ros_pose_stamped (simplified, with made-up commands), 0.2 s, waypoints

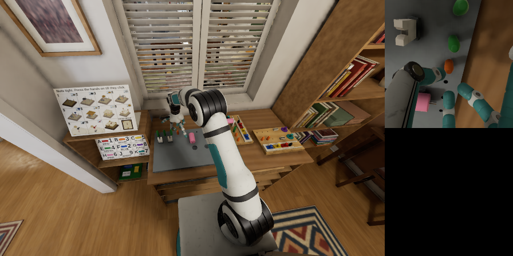R 677 211 100, 0 -1 -100, 71 -70 1, 26, tips 0 -21 146, 112 -37 129, 12 17 146, -12 17 147, -113 -37 129. Base. Head -8 48. Camera 35 202 809, 65 -11 -75, -14 -99 2
pose: {position: {x: 0.6768, y: 0.2108, z: 0.1004}, orientation: {x: 0.923, y: 0.385, z: -0.001, w: 0.004}}
gripper: {position: 0.0260}
thumb: {thumb_x: 0.0000, thumb_y: -0.0211, thumb_z: 0.1464}
index: {index_x: 0.1124, index_y: -0.0365, index_z: 0.1294}
middle: {middle_x: 0.0122, middle_y: 0.0173, middle_z: 0.1465}
ring: {ring_x: -0.0121, ring_y: 0.0169, ring_z: 0.1467}
little: {little_x: -0.1126, little_y: -0.0368, little_z: 0.1293}
base: {forward: 0.0000, left: 0.0000, turn_left: 0.000}
head: {pan: -0.141, tilt: 0.838}

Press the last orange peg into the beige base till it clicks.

pose: {position: {x: 0.6768, y: 0.2108, z: 0.0964}, orientation: {x: 0.923, y: 0.385, z: 0.001, w: 0.003}}
thumb: {thumb_x: 0.0000, thumb_y: -0.0207, thumb_z: 0.1456}
index: {index_x: 0.1120, index_y: -0.0363, index_z: 0.1292}
middle: {middle_x: 0.0118, middle_y: 0.0168, middle_z: 0.1457}
ring: {ring_x: -0.0117, ring_y: 0.0160, ring_z: 0.1460}
little: {little_x: -0.1125, little_y: -0.0368, little_z: 0.1294}
base: {forward: 0.0000, left: 0.0004, turn_left: 0.000}
